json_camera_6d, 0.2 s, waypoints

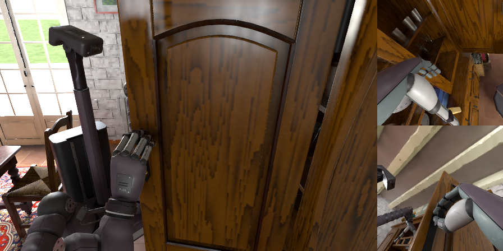R -122 39 602, 21 -55 81, 0 -83 -56, 1, tips 14 35 139, 21 52 140, 4 52 141, -13 47 136, -27 49 121. L 34 -189 1036, 0 90 44, -68 -32 65, 114, tips 15 24 137, 21 -109 141, 4 -109 141, -13 -110 136, -28 -111 118. Camera 1807, 0 -90 -44
{"right": {"position": [-0.122, 0.039, 0.602], "rotation": [-0.977, -0.119, 0.176, 0.001, -0.829, -0.559], "gripper": 0.001, "thumb": [0.014, 0.035, 0.139], "index": [0.021, 0.052, 0.140], "middle": [0.004, 0.052, 0.141], "ring": [-0.013, 0.047, 0.136], "little": [-0.027, 0.049, 0.121]}, "left": {"position": [0.034, -0.189, 1.036], "rotation": [-0.729, 0.300, -0.615, -0.684, -0.325, 0.653], "gripper": 0.114, "thumb": [0.015, 0.024, 0.137], "index": [0.021, -0.109, 0.141], "middle": [0.004, -0.109, 0.141], "ring": [-0.013, -0.110, 0.136], "little": [-0.028, -0.111, 0.118]}}

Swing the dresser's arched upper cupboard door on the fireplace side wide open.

{"right": {"position": [-0.128, 0.064, 0.544], "rotation": [-0.996, -0.084, 0.010, 0.064, -0.818, -0.572], "gripper": 0.000, "thumb": [0.018, 0.051, 0.134], "index": [0.020, 0.044, 0.137], "middle": [0.004, 0.045, 0.137], "ring": [-0.013, 0.046, 0.136], "little": [-0.027, 0.050, 0.121]}, "left": {"position": [0.033, -0.189, 1.035], "rotation": [-0.730, 0.301, -0.614, -0.684, -0.324, 0.654], "gripper": 0.114, "thumb": [0.015, 0.024, 0.137], "index": [0.021, -0.109, 0.141], "middle": [0.004, -0.109, 0.141], "ring": [-0.013, -0.110, 0.136], "little": [-0.028, -0.111, 0.118]}}
